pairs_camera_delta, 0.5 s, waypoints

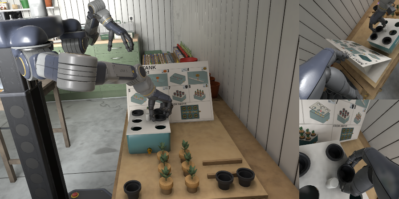R 44 70 1009, 7 93 37, 82 -26 52, 47, tips 15 15 124, 24 78 125, 6 77 125, -10 43 56, -22 42 51. L -154 -256 1221, 6 93 36, -91 -9 40, 96, tips 15 12 123, 21 -106 124, 4 -106 125, -13 -107 122, -28 -104 102. Base. Camera 560, -6 -93 -37

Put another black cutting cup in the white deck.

R: position x=+0 y=+1 z=+0 rotation rx=-0.1 ry=+0.0 rz=+0.0 grip=+14 thumb thumb_x=+0 thumb_y=-6 thumb_z=+0 index index_x=+0 index_y=+7 index_z=+0 middle middle_x=+0 middle_y=+8 middle_z=+0 ring ring_x=+0 ring_y=-2 ring_z=+4 little little_x=+0 little_y=-2 little_z=+3 | L: position x=+0 y=+0 z=+0 rotation rx=+0.0 ry=+0.0 rz=+0.1 | base forward=+0 left=+0 turn_left=+0.0
